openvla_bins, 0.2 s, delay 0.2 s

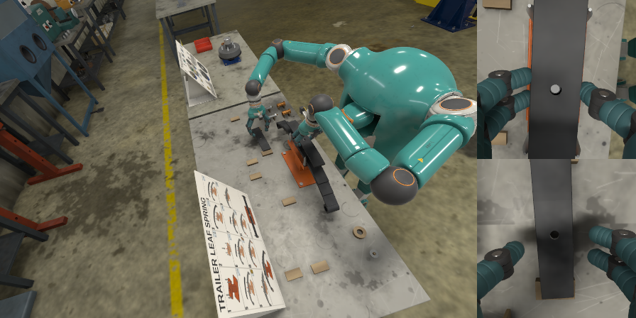R 110 -147 1131, 19 76 62, -95 31 -9, 58, tips 0 -38 145, 12 37 146, -12 36 146. L 273 -80 888, 7 37 93, 95 -30 4, 37, tips 0 27 145, 12 -28 146, -12 -27 146. Base. Camera 864, -17 -62 -77

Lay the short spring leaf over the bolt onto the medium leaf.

128 128 128 128 128 128 117 128 128 128 128 128 128 128 128 128 128 129 129 128 128 128 46 128 128 128 128 128 128 128 128 128 128 128 128
